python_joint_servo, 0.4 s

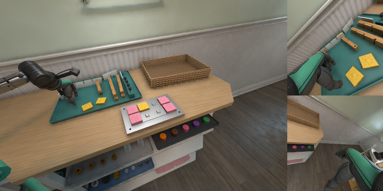R joints 92 78 -35 112 -94 102 -151, 444 -360 293, 0 1 -100, 100 0 0, 96, tips 15 -12 123, 21 106 124, 4 106 125, -13 107 122, -28 104 102. L joints 95 112 -83 122 61 -68 59, 402 532 66, 1 2 -100, -74 -67 -2, 37, tips 15 -11 124, 15 -82 126, 6 -44 74, -10 -41 66, -21 -39 59. Torso joints 191. Base. Head 23 29. Camera 168 34 388, 70 34 -63, 38 -92 -7
right.servo_j([1.606, 1.364, -0.607, 1.951, -1.644, 1.783, -2.635])
right.gripper.move(0.096)
right.move_thumb(0.015, -0.012, 0.123)
right.move_index(0.021, 0.106, 0.124)
right.move_middle(0.004, 0.106, 0.125)
right.move_ring(-0.013, 0.107, 0.122)
right.move_little(-0.028, 0.104, 0.102)
left.servo_j([1.656, 1.951, -1.447, 2.135, 1.057, -1.191, 1.033])
left.gripper.move(0.037)
left.move_thumb(0.015, -0.011, 0.124)
left.move_index(0.015, -0.082, 0.126)
left.move_middle(0.006, -0.044, 0.074)
left.move_ring(-0.010, -0.041, 0.066)
left.move_little(-0.021, -0.039, 0.059)
torso.move(0.191)
base.move(0.000, 0.000, 0.000)
head.move(0.398, 0.506)

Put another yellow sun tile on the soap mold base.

right.servo_j([1.607, 1.356, -0.609, 1.948, -1.650, 1.786, -2.634])
left.servo_j([1.654, 1.945, -1.449, 2.128, 1.056, -1.190, 1.033])
left.move_middle(0.006, -0.044, 0.073)
base.move(-0.053, 0.040, -0.213)
head.move(0.395, 0.506)
